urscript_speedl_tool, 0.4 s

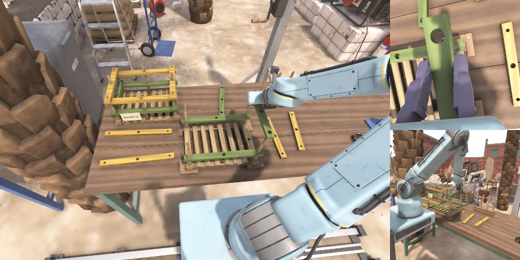R 256 527 525, -6 78 62, 100 1 9, 25. Base. Head -6 54. Camera 756, 0 81 58, 100 0 0

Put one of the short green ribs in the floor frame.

speedl(in_tool([-0.011, -0.005, 0.014, 0.01, 0.00, -0.02]), a=5)
rq_move(195)
set_base([0.000, 0.000, 0.000])
set_head([0.00, 0.00])
